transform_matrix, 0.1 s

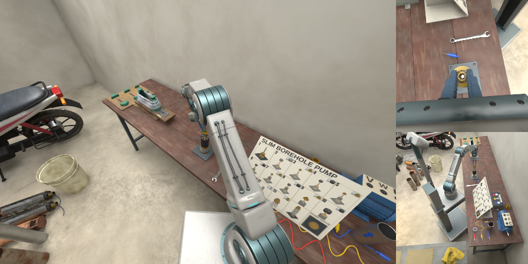R 580 151 210, -33 -40 -86, -76 64 0, 16. Base. Camera 3 155 794, 68 4 -73, 6 -100 0
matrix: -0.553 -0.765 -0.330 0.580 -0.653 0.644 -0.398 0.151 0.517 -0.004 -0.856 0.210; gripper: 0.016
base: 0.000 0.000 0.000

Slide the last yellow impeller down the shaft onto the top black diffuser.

matrix: -0.553 -0.765 -0.330 0.580 -0.653 0.644 -0.398 0.151 0.517 -0.005 -0.856 0.200; gripper: 0.000
